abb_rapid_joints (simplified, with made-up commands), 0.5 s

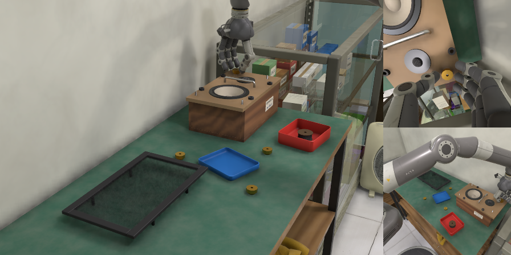R joints 32 67 -20 47 -2 78 -34, 639 -488 156, 3 -2 -100, 80 -59 4, 33, tips 0 -29 176, 30 27 178, 0 28 178, -30 27 178. Torso joints 843. Base. Camera 378 1218 683, 22 -88 -41, -97 -24 -1
MoveAbsJ [32.3,67.1,-19.8,47.3,-1.7,77.8,-33.6], v10, fine, tool0;
g_MoveTo 33.4;
Set_thumb [0.0,-29.1,175.9];
Set_index [30.3,26.6,177.9];
Set_middle [0.0,27.6,178.4];
Set_ring [-30.3,26.5,178.2];
Set_torso [843.1];
Set_base [0.0,0.0,0.0];

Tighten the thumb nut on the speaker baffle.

MoveAbsJ [38.0,67.7,-7.8,44.1,-12.7,80.1,-88.6], v100, fine, tool0;
g_MoveTo 32.8;
Set_thumb [0.0,-28.4,175.9];
Set_index [30.3,26.2,177.8];
Set_middle [0.0,27.9,178.5];
Set_ring [-30.3,26.8,178.2];
